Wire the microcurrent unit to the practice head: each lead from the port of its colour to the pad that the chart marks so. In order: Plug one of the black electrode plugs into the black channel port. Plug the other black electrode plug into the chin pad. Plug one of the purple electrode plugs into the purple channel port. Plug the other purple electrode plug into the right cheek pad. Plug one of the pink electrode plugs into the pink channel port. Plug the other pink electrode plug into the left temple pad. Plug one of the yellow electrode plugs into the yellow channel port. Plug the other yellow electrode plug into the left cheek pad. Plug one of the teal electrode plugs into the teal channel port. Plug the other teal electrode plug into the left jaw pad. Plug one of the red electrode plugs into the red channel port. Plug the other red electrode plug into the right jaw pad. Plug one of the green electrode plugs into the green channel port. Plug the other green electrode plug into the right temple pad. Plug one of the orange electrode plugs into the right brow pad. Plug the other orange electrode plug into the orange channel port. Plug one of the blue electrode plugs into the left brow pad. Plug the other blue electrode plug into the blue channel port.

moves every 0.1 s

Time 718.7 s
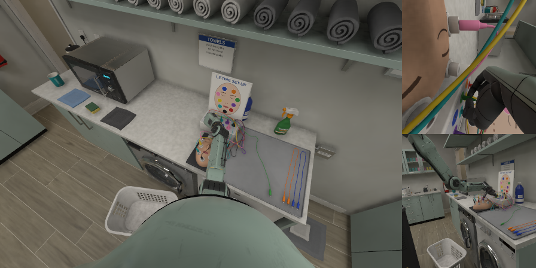C553 R529700436546557568419497558000t521545628i525568631m508554576r487552567e515647299

R500500499t503519489i504480487
R500501499t501508496i501491495
Rt500499500i499500500
R500499499i500501500
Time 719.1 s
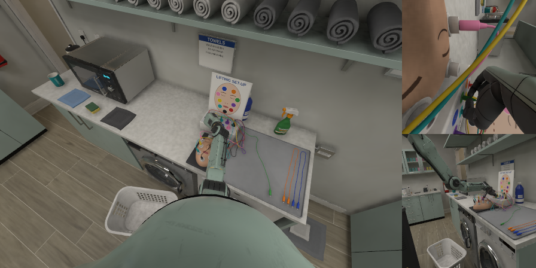C553 R529700436546557568419497558000t521544628i524569632m508554576r487552567e515647299

R500488499t500499500i500501500
R501475498t500499500i500501500
R508469488497499502500t500497500i500502500
R516472475494499504500t501496500i500504499m500499506r500498505
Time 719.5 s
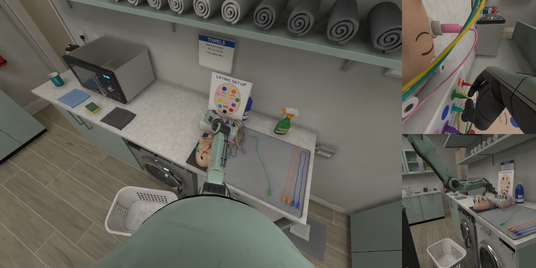C553 R531691433545559567418497558000t521543628i524571632m508554576r487552567e516649296

R524481466492498505500m500498509r500496508
R528492460491498505500m500498509r500497508
R530498458491498505500m499500507r500499506
R530501457490498506500m499501505r500500505
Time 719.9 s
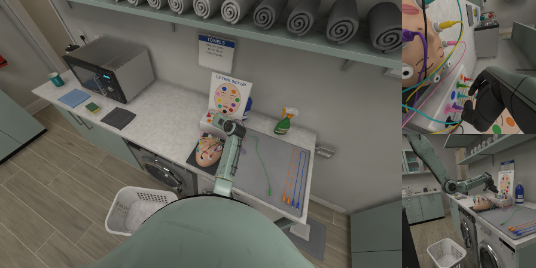C553 R541686416539570560417498556004t522540628i524574631m508552586r487548576e520653287

R529502457490498506500
R529503457491498505500
R530504457490498505500
R530505457490498506500
